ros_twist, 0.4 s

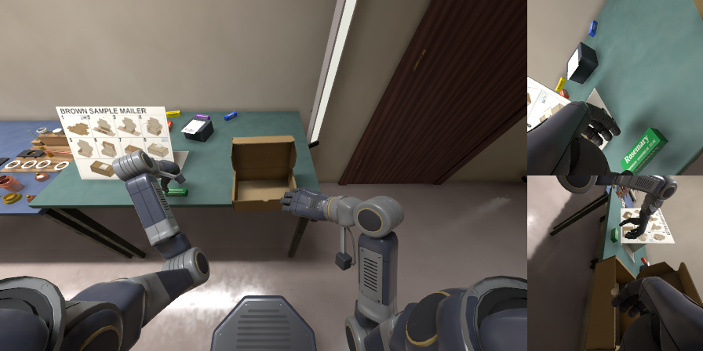R 383 -107 901, 43 -1 -90, 30 95 13, 62, tips 15 8 125, 21 86 125, 4 85 125, -13 86 122, -27 88 109. L 535 358 850, 0 28 -96, -99 13 4, 48, tips 15 -15 125, 21 -77 125, 4 -78 125, -13 -79 122, -27 -80 109. Base. Head 0 49. Camera 111 0 1381, 66 0 -75, 0 -100 0

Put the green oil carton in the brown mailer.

right_twist: {linear: {x: 0.000, y: 0.000, z: 0.000}, angular: {x: 0.00, y: 0.00, z: 0.00}}
right_gripper: {position: 0.062}
right_thumb: {thumb_x: 0.000, thumb_y: 0.000, thumb_z: 0.000}
right_index: {index_x: 0.000, index_y: 0.000, index_z: 0.000}
right_middle: {middle_x: 0.000, middle_y: 0.000, middle_z: 0.000}
right_ring: {ring_x: 0.000, ring_y: 0.000, ring_z: 0.000}
right_little: {little_x: 0.000, little_y: 0.000, little_z: 0.000}
left_twist: {linear: {x: -0.003, y: -0.006, z: -0.101}, angular: {x: 0.00, y: 0.00, z: -0.02}}
left_gripper: {position: 0.035}
left_thumb: {thumb_x: 0.000, thumb_y: -0.014, thumb_z: 0.000}
left_index: {index_x: 0.000, index_y: 0.013, index_z: 0.000}
left_middle: {middle_x: 0.000, middle_y: 0.016, middle_z: 0.000}
left_ring: {ring_x: 0.000, ring_y: 0.020, ring_z: 0.000}
left_little: {little_x: 0.000, little_y: 0.017, little_z: 0.000}
cmd_vel: {linear: {x: 0.000, y: 0.000}, angular: {z: 0.000}}
head: {pan: 0.00, tilt: 0.00}
